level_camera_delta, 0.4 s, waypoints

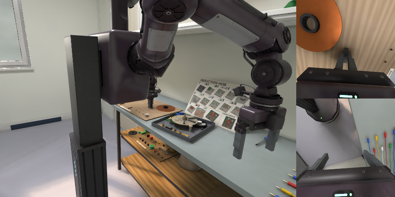R 296 253 411, 0 100 0, 94 0 34, 110. L 30 440 1335, 1 100 0, -76 1 -64, 12. Base. Camera 466, 1 27 96, 100 -2 0

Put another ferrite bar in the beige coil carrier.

R500500500 L509481481500493500497 B500500500
